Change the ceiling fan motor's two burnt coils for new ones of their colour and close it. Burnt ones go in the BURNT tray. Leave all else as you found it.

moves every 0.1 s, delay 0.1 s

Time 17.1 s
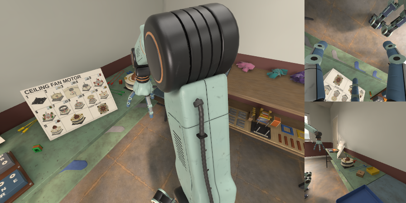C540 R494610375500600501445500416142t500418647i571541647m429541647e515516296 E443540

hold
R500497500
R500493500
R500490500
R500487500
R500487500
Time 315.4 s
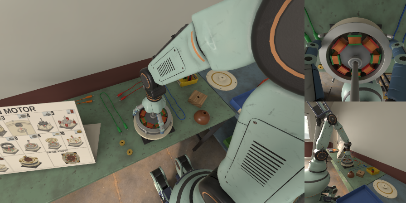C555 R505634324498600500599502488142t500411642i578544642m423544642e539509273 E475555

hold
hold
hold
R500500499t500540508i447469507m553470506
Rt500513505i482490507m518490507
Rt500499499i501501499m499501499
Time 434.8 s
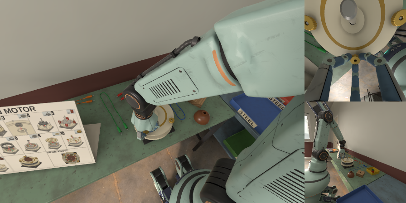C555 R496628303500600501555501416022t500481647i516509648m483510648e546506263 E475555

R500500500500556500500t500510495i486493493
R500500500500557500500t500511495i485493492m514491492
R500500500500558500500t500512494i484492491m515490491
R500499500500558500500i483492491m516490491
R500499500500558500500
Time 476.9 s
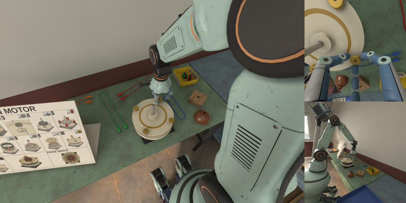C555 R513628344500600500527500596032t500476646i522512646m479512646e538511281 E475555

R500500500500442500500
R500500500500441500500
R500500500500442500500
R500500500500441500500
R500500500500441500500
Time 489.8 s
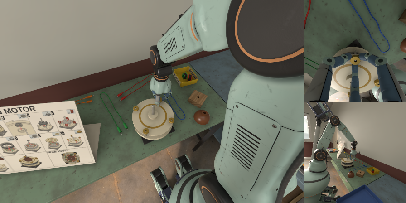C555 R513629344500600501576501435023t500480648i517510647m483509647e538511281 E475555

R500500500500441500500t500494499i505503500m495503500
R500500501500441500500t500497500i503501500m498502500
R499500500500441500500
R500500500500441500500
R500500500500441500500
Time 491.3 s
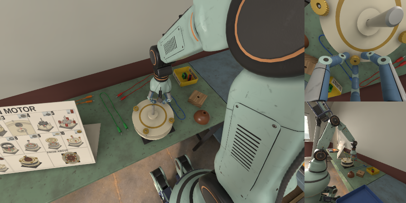C555 R513629344499600500412499548033t500475647i522512647m479512647e538511281 E475555

R500500500500442500500
R500500500500440500500
R500500500500441500500
R500500500500441500500
R500500500500441500500
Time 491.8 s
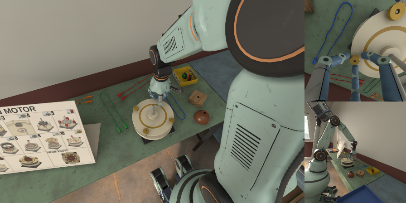C555 R513629344500600500418500443033t500475647i522512647m479512647e538511281 E475555

R500500500500441501500
R500500500500441501500
R500500500501444500500
R500500500501467500500
R500500500500488500500
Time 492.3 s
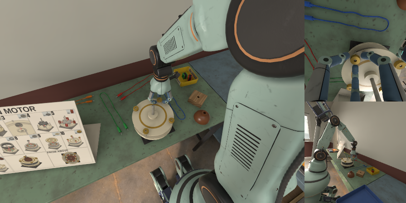C555 R513629344500600501509501400033t500475647i522512647m479512647e538511281 E475555

hold
hold
Rt500506500i495498500m504497500
R500500500500501500500
Rt500506500i495498500m504497500
R500500500500501500500t500506500i495497500m504498500
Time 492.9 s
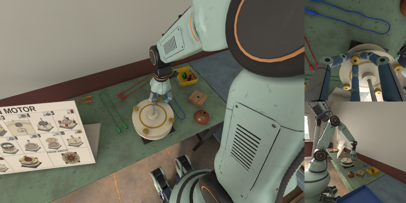C555 R513629344500600500513500401027t500479647i519511647m481511647e538511281 E475555

R500500500500504500500t500501499i495497500m504498500
R500500500500511500500i500499500m505498500
R500500499500530500500t500506497i495497497m504498498
R500500500500548500500t500512496i489494494m509494495
R500500500500556500500t500517493i482492490m514490491
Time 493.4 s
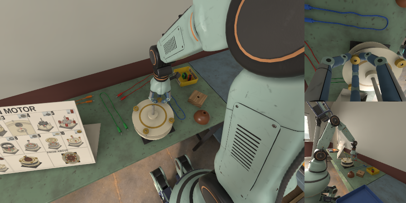C555 R513629344500600501489500401022t500480647i517509647m485509647e538511281 E475555

R500500499500558500500i482491490m515490491
R500500499500558500500
R500500499499559500500
R500500499499558500500
R499500499500558500500
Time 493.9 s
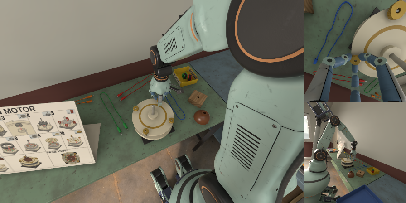C555 R513629344499600501407500463019t500482647i515509646m485508646e538511281 E475555

R499500499500558500500
R499500499500559500500
R499500499500558500500
R499500500500558500500
R499500500500558500500
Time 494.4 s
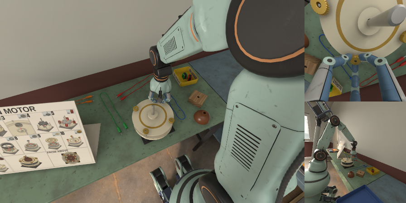C555 R513629344500600501425499567019t500482647i515509646m485508646e538511281 E475555

R499500500500559501500
R499500500500559501500
R499500500500559500500
R499500500500558500500
R499500500500559500500i484490491m516490490
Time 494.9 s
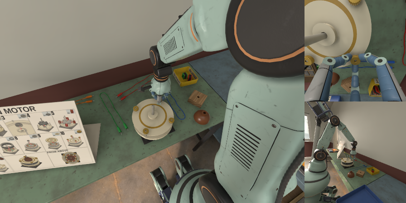C555 R513629344500600500525500597019t500483647i515509646m485509646e538511281 E475555

R500500500500559500500
R500500500500557500500
R500500500500558500500
R500500500500559500500
R500500500500558500500
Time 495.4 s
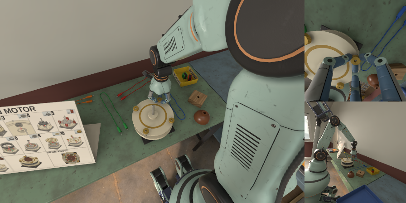C555 R513629344500600500598500521019t500483647i515510647m485508646e538511281 E475555

R500500500500559500500
R500500500500558499500
R500500500500555499500
R500500500500533500500
R500500500500511500500
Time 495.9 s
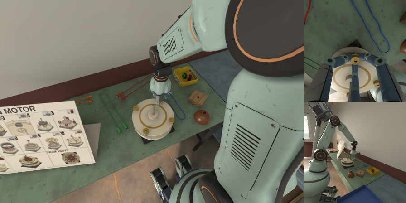C555 R513629344500600501564501424019t500483647i515509647m485508646e538511281 E475555

hold
hold
Rt500511495i488491493m512493493
R500500499500496500500t500504499i496497498m504498498
R500500499500475500500t500499500i501501500m499501500
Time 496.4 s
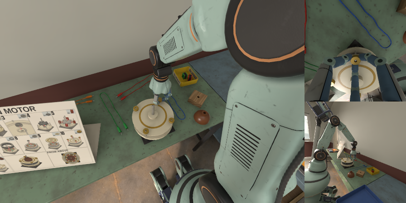C555 R513629344500600501557501418019t500483647i516510647m485508646e538511281 E475555

R500500500500452500500t500497500i503501500m497502500
R500500500500442500500t500495500i504502500m496503500
R500500500500442500500t500493499i506502499m495504500
R500500500500441500500t500495499
R500500500500441500500t500498499i502500500m498502500
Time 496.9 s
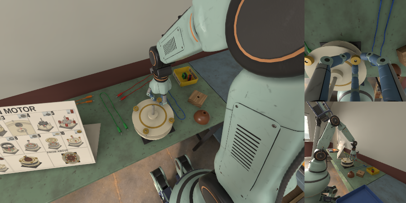C555 R513629344500600501600500496031t500476647i520512646m480511646e538511281 E475555

R500500500499440500500
R500500500499441500500
R500500500500441501500
R500500500500441501500
R501500500500441500500
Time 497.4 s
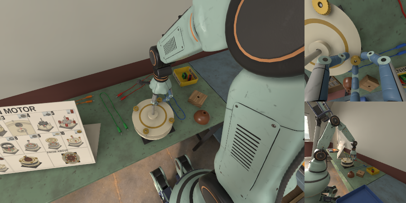C555 R513629344499600500547500588034t500475646i522512647m479512646e538511281 E475555

R500500500500440500500
R500500500500441500500
R500500500500441500500
R500500500500440500500
R500500500500441500500
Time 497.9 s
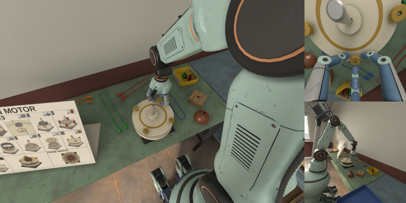C555 R513629344500600500440499580034t500475646i522512647m479512646e538511281 E475555

R500500500500441500500
R500500500500441500500
R500500500500440500500
R500500500500441500500
R500500500500441500500
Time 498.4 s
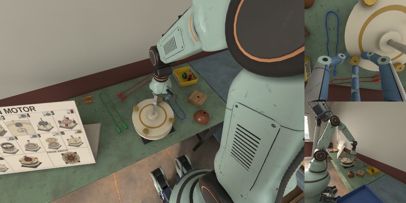C555 R513629344500600500402500482034t500475646i522512647m479512646e538511281 E475555

R500500500500445500500
R500500500500466500500
R500500500500488500500
hold
hold
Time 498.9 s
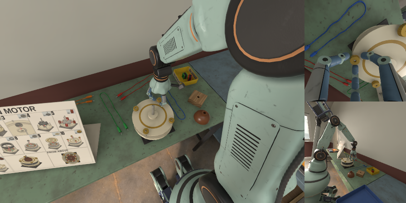C555 R513629344500600500433500426034t500475646i522512647m479512646e538511281 E475555

Rt500504500i496498500m504498500
R500500500500501500500
Ri495498500
R500500500500502500500t500504500i495497500m504498500
R500500500500505500500t500504500i496497500m504498500
R500500500500511500500t500499500i495497500m504498500
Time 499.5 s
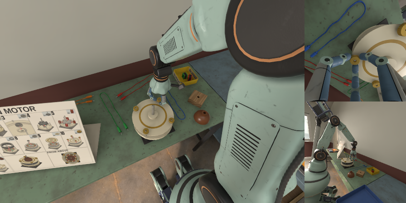C555 R513629344500600500431500427024t500479646i517510647m482510646e538511281 E475555

R500500500500529500500t500502499i497498498m502498499
R500500500500548500500t500507497i490495495m508494496
R500500500500557500500t500512495i485494491m513491492
R500500501500557500500t500513495i483493491m515490491
R500500501500557500500t500511495i483494491m515489491
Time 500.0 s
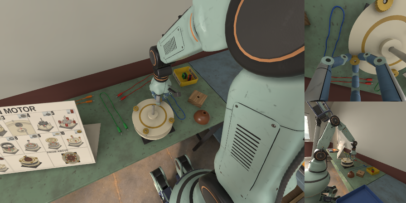C555 R513629344500600500401500484020t500481646i515507646m485510646e538511281 E475555

R500500500500559500500
R500500500500559500500
R500500500500558500500i483495491
R500500500500558500500
R500500500500558500500
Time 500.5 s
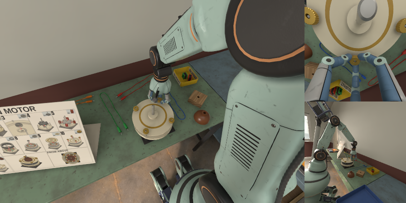C555 R513629344500600501441499581019t500482646i515507646m485510646e538511281 E475555

R500500500500558500500
R501500500500559500500
R501500499500559500500
R500500499500558500500
R500500499500558500500i482496491m514488491
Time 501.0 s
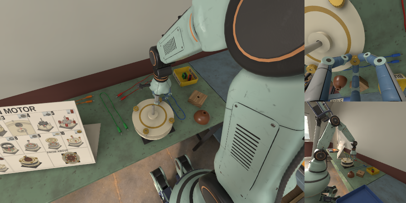C555 R513629344500600501545499589019t500482646i515507646m485510646e538511281 E475555

R500500499500559500500
R500500499500559500500
R500500499500558500500
R500500498500558500500
R500500498500559500500
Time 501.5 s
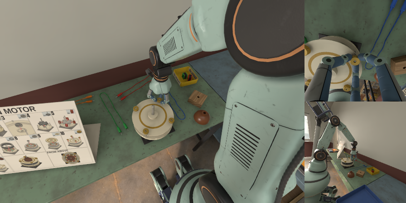C555 R513630344500600501600500500019t500483645i515507646m485510646e538512281 E475555

R499500499500559500500i480498491m512486491
R499500499500555500500
R499500499500534500500i478502491m510482491
hold
Ri478503491m509481491
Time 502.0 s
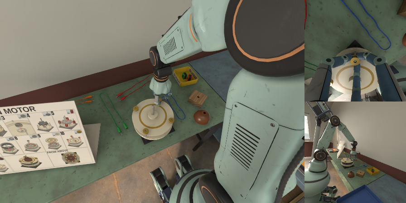C555 R513630344500600501558501419019t500483645i517505646m487513646e538512281 E475555

hold
hold
Rt500505498i490498496m506493496
Rt500501500i500499500m501500500
Rt500498500i502501500m498501500
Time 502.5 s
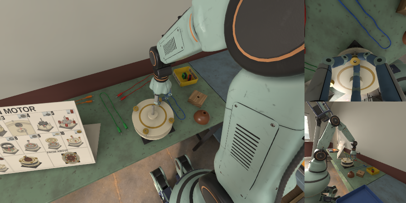C555 R513630344500600501557501418019t500482646i516506646m487512646e538512281 E475555

Rt500496500i503503500m496502500
Rt500490500i508507500m490503500
Ri508509500m490502501
Ri506507500m492500501
Ri502504500m494499501
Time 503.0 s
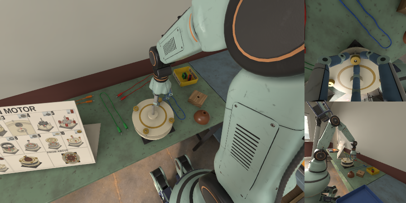C555 R513630344500600501557500418036t500473646i524511647m480516646e538511281 E475555

R500499500i499501500
R500497500t500500501m496500501
R502493500m498500500
R505488499500499500500m500501500
R512484497500496500500m501500500
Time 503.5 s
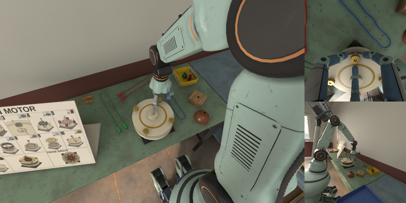C555 R514628344500600501557501418042t500471647i525514647m474514647e539511280 E475555

R521481496500492500500
R531481494500488500500
R540485492500485500500
R546489491499483500500
R550493491500482500500
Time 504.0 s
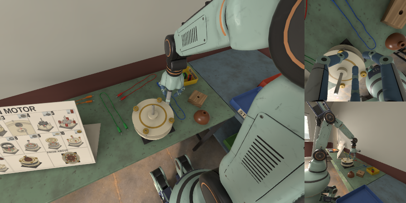C555 R527619341499600501571501429042t500471647i525514647m475515647e544507270 E475555

R550499491500482500500
R549505490500481499500
R547512491500482499500
R545519492500482499500
R539523493500483499500
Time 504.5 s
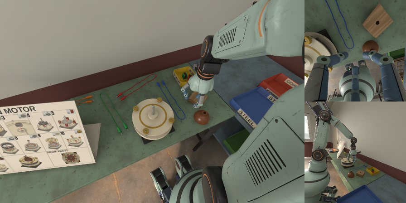C555 R554619335499600501590502457042t500471647i525514647m475515647e545506265 E475555

R533524494500485499500
R525520495500488499500
R517514496500492499500
R508508498500496499500
R503503499
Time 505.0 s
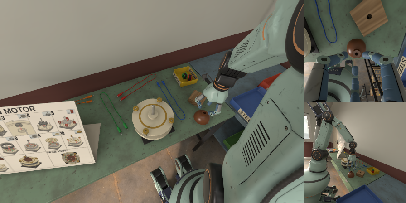C555 R570630332499600500598501481042t500471647i525514647m475515647e547508273 E475555

hold
hold
hold
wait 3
R500504500
R500509499
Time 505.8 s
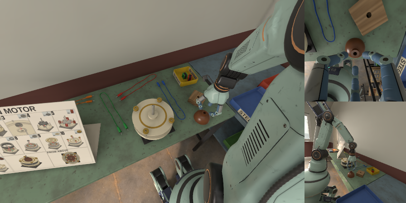C555 R571631332500600501598500482042t500471647i525514647m475515647e548508273 E475555

R500514499
R500518499
R500517499
R500514499
R500510500
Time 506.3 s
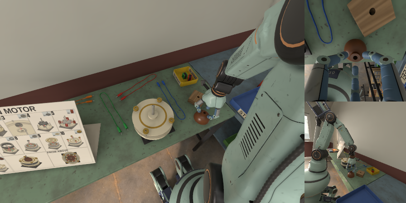C555 R571639331500600500598500482042t500471647i525514647m475515647e549510279 E475555

R500506500
hold
R500501500
hold
hold
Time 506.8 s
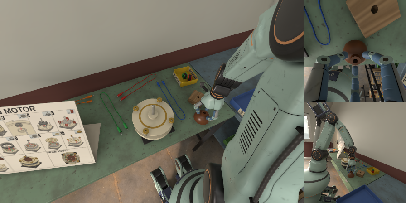C555 R571642331500600501598500482042t500471647i525514647m475515647e550510282 E475555

hold
Rt500506500i496498500m505497500
hold
Rt500506500i496498500m505497500
Rt500506500i496497500m505497500
Rt500506500i496497500m505497500
